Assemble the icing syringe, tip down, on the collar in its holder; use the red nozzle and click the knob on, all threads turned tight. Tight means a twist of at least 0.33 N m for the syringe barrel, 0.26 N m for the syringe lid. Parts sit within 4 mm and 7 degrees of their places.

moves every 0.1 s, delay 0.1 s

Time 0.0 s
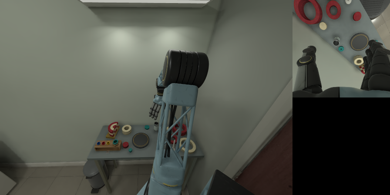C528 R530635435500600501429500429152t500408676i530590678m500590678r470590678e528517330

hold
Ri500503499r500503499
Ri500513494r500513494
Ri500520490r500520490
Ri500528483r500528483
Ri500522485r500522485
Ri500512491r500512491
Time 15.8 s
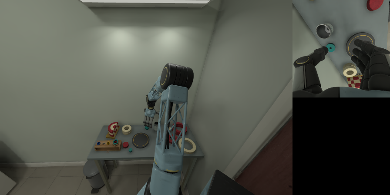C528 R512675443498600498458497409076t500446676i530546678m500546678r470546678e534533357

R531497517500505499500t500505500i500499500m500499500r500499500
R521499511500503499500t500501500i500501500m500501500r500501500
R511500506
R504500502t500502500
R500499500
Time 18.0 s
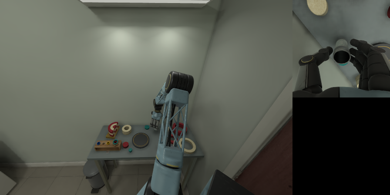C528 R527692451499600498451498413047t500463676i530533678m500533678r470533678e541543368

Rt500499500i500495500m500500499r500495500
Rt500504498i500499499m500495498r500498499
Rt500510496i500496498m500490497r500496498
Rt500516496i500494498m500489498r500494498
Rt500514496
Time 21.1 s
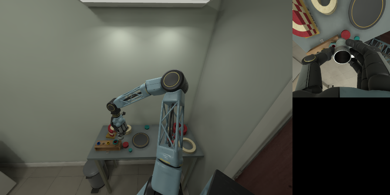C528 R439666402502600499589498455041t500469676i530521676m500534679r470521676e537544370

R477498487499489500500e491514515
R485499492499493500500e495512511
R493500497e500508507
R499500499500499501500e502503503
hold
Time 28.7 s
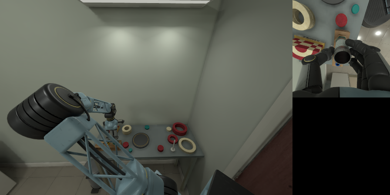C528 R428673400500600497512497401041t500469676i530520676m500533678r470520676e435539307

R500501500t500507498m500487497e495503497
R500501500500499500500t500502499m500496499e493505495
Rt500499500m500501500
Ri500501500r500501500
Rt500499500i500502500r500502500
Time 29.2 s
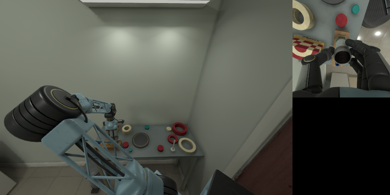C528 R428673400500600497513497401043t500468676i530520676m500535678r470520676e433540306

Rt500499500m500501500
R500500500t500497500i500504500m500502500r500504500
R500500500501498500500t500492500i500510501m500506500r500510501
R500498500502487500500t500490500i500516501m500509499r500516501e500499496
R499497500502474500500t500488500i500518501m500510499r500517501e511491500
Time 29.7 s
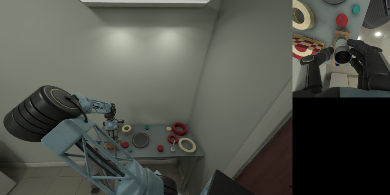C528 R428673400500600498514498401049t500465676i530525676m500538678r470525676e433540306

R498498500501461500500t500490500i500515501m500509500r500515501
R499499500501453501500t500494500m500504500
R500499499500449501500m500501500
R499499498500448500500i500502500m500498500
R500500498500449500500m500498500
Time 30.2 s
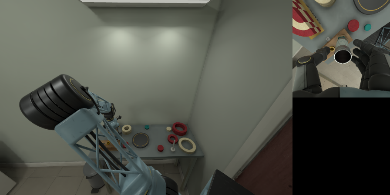C528 R428672400500600500580500441071t500453676i530544678m500548678r470544678e443533309

R500500498500450500500m500498500
R501499498500450500500m500498500
R500499499500450500500
R501500499500450500500
R501500498500451501500
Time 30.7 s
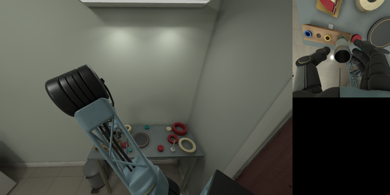C528 R428672399501600500596499528069t500453676i530545678m500545678r470544678e454528315

R502500499499451501500
R502500499499451500500
R502500500500451500500
R502500499500452500500
R502499500500452500500
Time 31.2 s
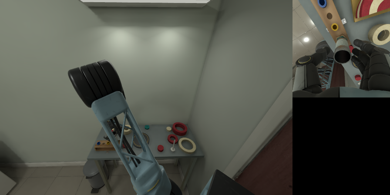C528 R429673399500600500539500592069t500453676i530545678m500545678r470544678e464525321

R502500501500452500500
R502500501499453500500
R502500500499453500500
R501500501500452500500
R501500501500452501500
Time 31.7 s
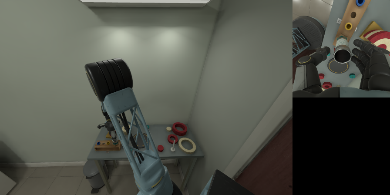C528 R429673399500600500455500589069t500453676i530545678m500545678r470544678e471523326

R501500501499453500500
R501500502499453500500
R500500502500452500500
R500499502500452501500
R500499502500453500500
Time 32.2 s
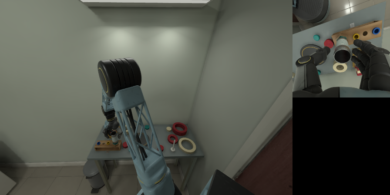C528 R430672400500600500403500523069t500453676i530545678m500545678r470544678e478523331

R500500502500453500500
R499501501500452500500
R499500501499452500500
R499500501499452500500
R499500501500452500500
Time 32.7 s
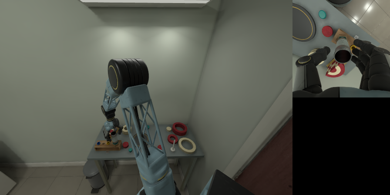C528 R429672400500600500420500441069t500453676i530545678m500545678r470544678e484523337

R499500501500451500500
R498500500500451500500e509501509
R498501500500451500500
R498500499499450501500
R499500499499450500500
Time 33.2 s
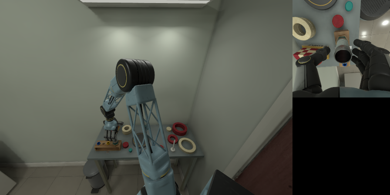C528 R428673400501600500495500400069t500453676i530545678m500545678r470544678e489524342

R499500500500450500500
R498500499500458500500
R499500499500471500500
R500500500500481500500
R500500499500485501500
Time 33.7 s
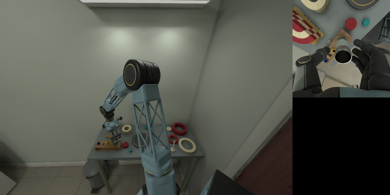C528 R428673400501600500563500422069t500453676i530545678m500545678r470544678e495526347

R500500499500486500500
R500500499499485500500e513505511
R499501499499485500500e524510521
R501501500500485500500t500501500i500499500r500499500e532514527
R501500500500485500500t500504500i500496500m500496500r500496500e534517530
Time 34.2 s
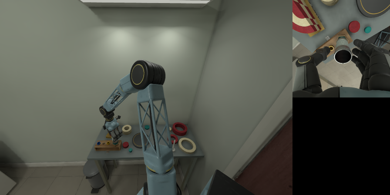C528 R428673400501600500581499442069t500453676i530545678m500545678r470544678e501528352

R499500499500485500500t500508500i500492500m500492500r500492500e536522533
R499500500500484500500t500510500i500490500m500489500r500490500e538528536
R500501500499484501500t500512500i500489500m500488500r500489500e540534539
R500500500499488501500t500512500i500488500m500488500r500488500e531528530
Rt500501500i500501500m500500499r500501500
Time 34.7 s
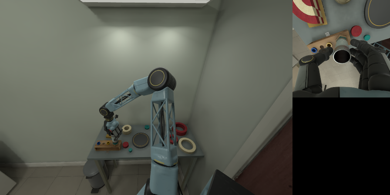C528 R428672400500600500594500467046t500464676i530533678m500534678r470533678e520540369

Rt500504499i500499500m500498499r500499500
Rt500509497i500497499m500494498r500497499
Rt500515495i500492498m500491498r500492498
Rt500513496m500491498r500494498
Rt500513497i500494499m500487498r500494499
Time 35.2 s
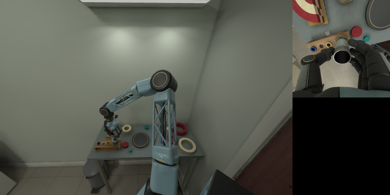C528 R428673399500600500595500469041t500470674i530527677m500535678r470526677e523544373

Rm500485497
Rt500510498m500483497
Rt500510498i500498500m500481497r500497500
R500500500501506500500t500511497i500498500m500481496e503503503
R500500501501518500500i500498500
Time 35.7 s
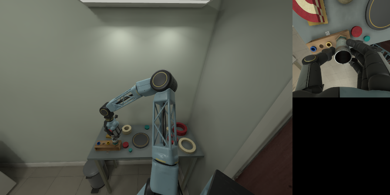C528 R428673400500600500595500468041t500471675i530522676m500535679r470521676e524544373

R500500501500532500500
R500500501500542500500
R501500501500548500500e485484483
R502500502501551500500
R501500502501552500500
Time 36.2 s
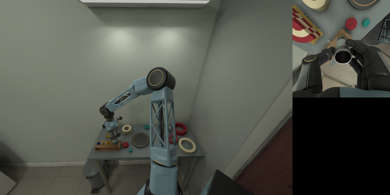C528 R428673400500600500554499416041t500471675i530520676m500535679r470520676e519539368

R501500501501552500500
R502500501500552500500
R502500500500552500500
R502500500501552500500
R501500500501551500500e484489483
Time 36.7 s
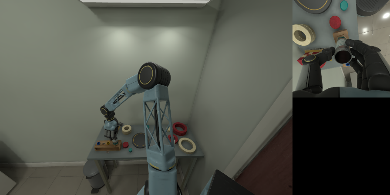C528 R429673400500600499473499404041t500471675i530520676m500535679r470520676e509532358

R502500499501551500500
R502500500500550500500
R501500498500550499500
R501500499500550499500
R501500499501550499500
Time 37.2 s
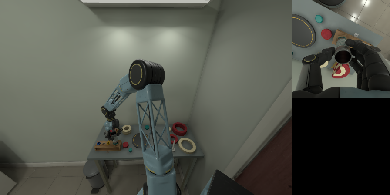C528 R429673400500600499404500472041t500471675i530520676m500535679r470520676e500527350

R501500498501550500500
R500500498500549500500t500512497i500499500m500480496r500499500e488496488
R500500499500549500500
R500500499500548499500
R499500498500548499500
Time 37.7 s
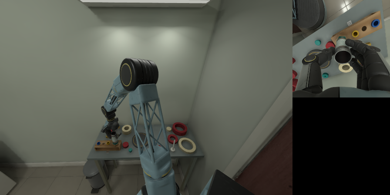C528 R429673399499600500418499557041t500471675i530520676m500535679r470519676e493524343

R499500498500548499500
R499500499500548500500
R499500499500548500500t500511497i500501500m500481495
R499500499500548500500t500510497r500501500
R498500499500547500500m500482495e489499493
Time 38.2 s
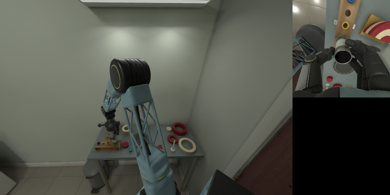C528 R429673399499600500491500600041t500471676i530520676m500535679r470519676e485523337

R498500499500547499500
R498500500500548499500
R498500500501548500500
R499500501501548500500t500512497i500499500m500481495r500499500
R499500501500548500500
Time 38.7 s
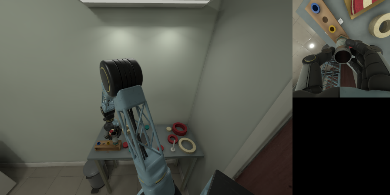C528 R428673399500600501570500571041t500471676i530520676m500535679r470520676e479523333

R499500502500548500500
R499500502500548500500e489502493
R499500501500548500500
R500500501500549500500t500510497i500501500m500482495r500501500
R500500501500550499500m500483496
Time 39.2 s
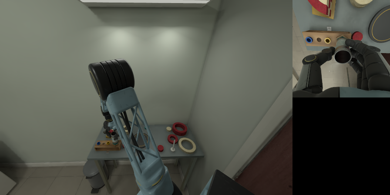C528 R427673399500600500600500492041t500471676i530520676m500535679r470519676e472524329

R500500502500550499500
R500500502500546500500
R501500501501534500500m500482495
R501500500501521500500
R500500500500515500500e498500499
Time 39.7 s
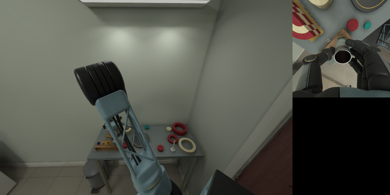C528 R428673400500600500567500426041t500471676i530520676m500535679r470520676e465525324

R500499501500514500500
R500500501500514500500
R500500500500514500500e485504490
R501500500500514500500e474507483
R500500500500514500500e468510479
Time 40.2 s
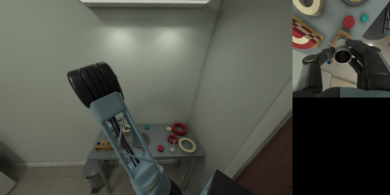C528 R428674400500600500546500411041t500471676i530520676m500535679r470520676e461526322

R500500500500515500500e465513477
R501500501500516499500e462517475
R501500500500516499500e458522474
R500500500500516500500e456526473
R500499500501511500500e467521480
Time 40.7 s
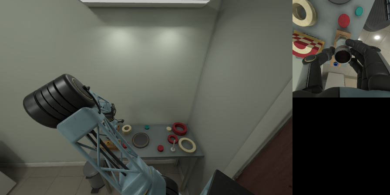C528 R428673400500600499519499402041t500471676i530520676m500535679r470520676e443533311

hold
R501500501500501500500
R501500501
hold
Rt500508498m500486497
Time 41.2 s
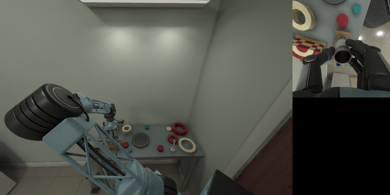C528 R428674400500600500512500401041t500471676i530520676m500535679r470520676e435539306

Rt500503499m500495499e496503497
R500500500500499500500t500499500m500501500
Ri500501500r500501500e495504496
Rt500499500i500502500r500502500
Rt500499500m500501500
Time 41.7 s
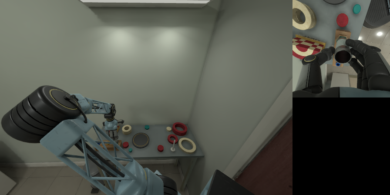C528 R428673400500600500513500401044t500469676i530521676m500537679r470521676e433540305

Rt500497500i500504500m500503500r500504500
Rt500493500i500510501m500506500r500510501
R500500500500498500500t500490500i500514501m500508499r500515501
R500499500500487500500t500489500i500516502m500509499r500516502e499500499
R500499500500474500500t500489500i500515501m500508499r500515501e510492505
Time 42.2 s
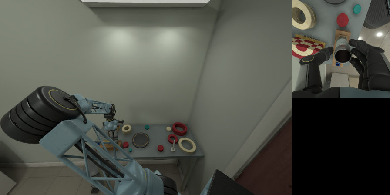C528 R428673400500600500516500401058t500462676i530532677m500543679r470532677e433540305

R499500499500461500500
R500500499500453500500m500501500
R499500499500449500500m500499500
R498500498500448500500m500497500
R500500498500449500500m500497500
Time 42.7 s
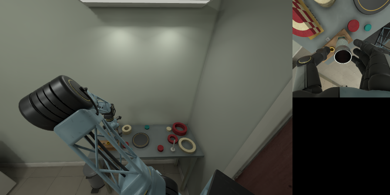C528 R428674400501600500580500441072t500453676i530544678m500549678r470544678e442534309

R501499498500450501500m500497500
R500499498500450501500
R500499499500450500500
R501500498500450500500
R501500498500450500500
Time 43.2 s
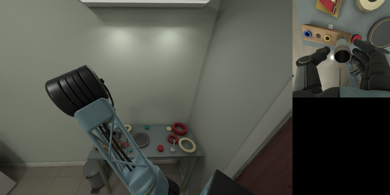C528 R428673399500600500596499528069t500453676i530545678m500546678r470544678e453528316

R502500499500451500500
R501500499499451500500
R501500500499451500500
R502500500500452500500
R502499500500453501500
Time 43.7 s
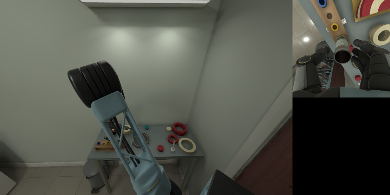C528 R428673399500600500546500589069t500453676i530545678m500546678r470544678e463525322

R502499500499453500500
R503500501499452500500
R502501501500452500500
R502500501500453501500
R501499501500453500500
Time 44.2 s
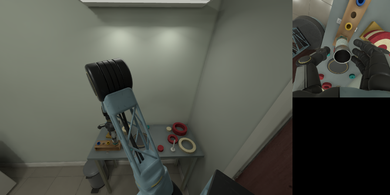C528 R429673399500600500455500589069t500453676i530545678m500546678r470544678e471523327

R501500502500452500500
R500500501499452500500
R501500501499453500500
R500500502500453500500
R500500502500452500500
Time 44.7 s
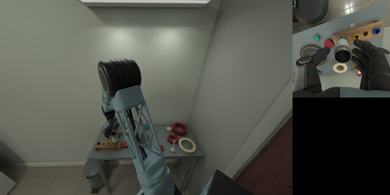C528 R430673399500600500403500524069t500453676i530545678m500546678r470544678e477523332

R500499502500452500500
R499500502500452500500
R499500501500452500500
R498500501499451500500
R499500501499450500500
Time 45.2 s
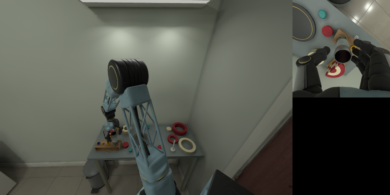C528 R429673400500600500420500440069t500453676i530545678m500546678r470544678e484523337

R499500501499450500500
R499500500500451500500
R498500500500451501500
R498500500500450501500e510502509
R499500499500450500500
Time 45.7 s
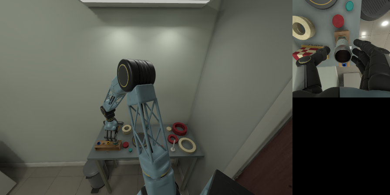C528 R428673401500600500497500400069t500453676i530545678m500546678r470544678e490525343

R498500498500451500500
R499501499500459500500
R500500500499472500500
R500500499499482500500
R499500499500485500500
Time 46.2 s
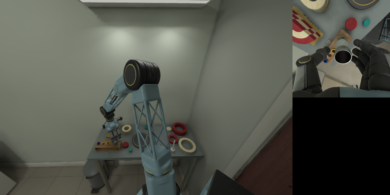C528 R428673400500600500563500422069t500453676i530545678m500546678r470544678e495526347

R500500500500485500500
R500500500500485500500e513505511
R500500499500485500500e524509520
R501501499500485500500t500501500i500499500m500499500r500499500e531514527
R500501500500485500500t500505500i500496500m500495500r500496500e534518531
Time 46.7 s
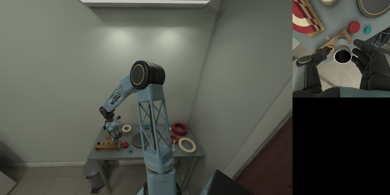C528 R428673400501600500582500442069t500453676i530545678m500546678r470544678e501528353

R499501500500484500500t500508500i500492500m500492500r500492500e537523534
R500500499499484501500t500511500i500489500m500489500r500489500e539529537
R500500499499485501500t500512500i500488500m500489500r500488500e540534538
R500500500500489500500t500512500i500488500m500488500r500488500e528527528
Rt500501499i500501500m500500499r500501500
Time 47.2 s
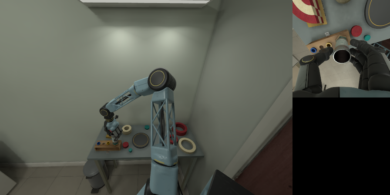C528 R428673399500600500594500467046t500464676i530532678m500534678r470532678e520541370

Rt500502499i500502500m500499499r500502500
Rt500508497i500500499m500496498r500500499
Rt500513496i500495498m500493498r500495498
hold
Rt500512497i500494499m500488498r500493499
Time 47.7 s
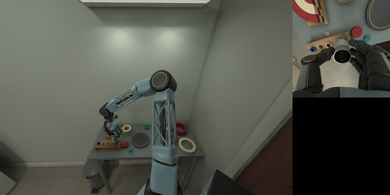C528 R428674400501600500595500469042t500470675i530529677m500535678r470529677e523544373

R500499500i500495500m500486498
Rm500484497
R500499500500504501500t500510498i500497500m500482497r500497500e503502502
R500500500500516501500i500497500e501500500
R500500501500530500500t500511497r500498500
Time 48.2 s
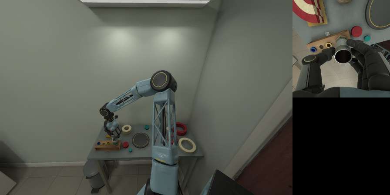C528 R428674400500600500594500465041t500471675i530523676m500536679r470523676e524545373

R500500501500541500500t500512497i500498500m500482496r500498500
R500500502500547500500
R502499502501550500500t500513497i500498500m500481496
R502500502501551500500
R502500501501551500500
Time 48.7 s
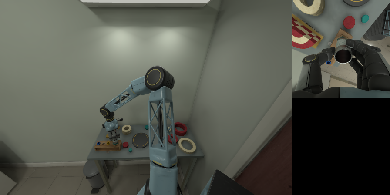C528 R428674400500600500541500409041t500472676i530521677m500536679r470520676e516538366

R502500501500550500500
R502500500500550500500e484489484
R502500500500550500500
R502500499501551500500t500511496
R502500499501551499500
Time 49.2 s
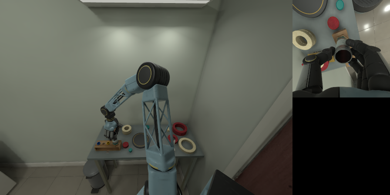C528 R429674401500600499453499412041t500472676i530521677m500536679r470520676e507531357

R502499499501550499500i500499499
R501500499500550500500
R501500499500550500500
R501499498500550500500
R501499498501550499500t500513496m500480495r500499500e487495487
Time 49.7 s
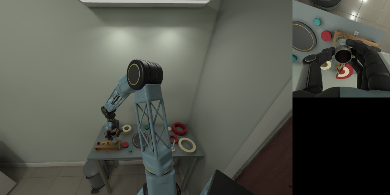C528 R429674400500600499401500484041t500472676i530521676m500536679r470520676e498527349

R500500498501549499500
R500500498500549500500
R500500498500549500500
R500500498500548500500
R499500499500548500500
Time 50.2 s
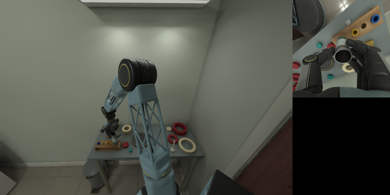C528 R430674399500600500425500567041t500472676i530521676m500536679r470520676e491524343

R499499499500548500500
R498499499500548499500
R498500499500548499500
R498500499500549500500
R498499500501549500500
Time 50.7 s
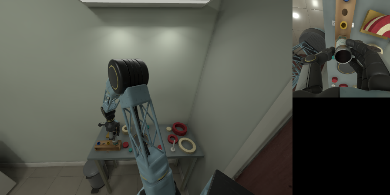C528 R429674399500600500503500600041t500472676i530521676m500536679r470519676e484523337

R499500500501548500500
R498500500500548500500
R499500501500549500500e489501494
R499500501500549500500
R499499501500548500500
